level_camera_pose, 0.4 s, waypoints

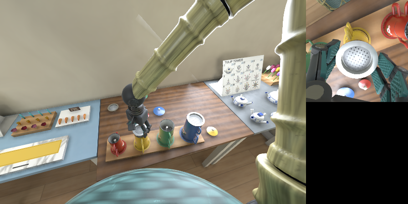R -67 510 313, 1 100 1, -88 0 48, 72. Base. Camera 1489, 0 71 70, 100 0 0
R483627328501600501412500548072 B500500500

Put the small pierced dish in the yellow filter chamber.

R483628328500600501412500548062
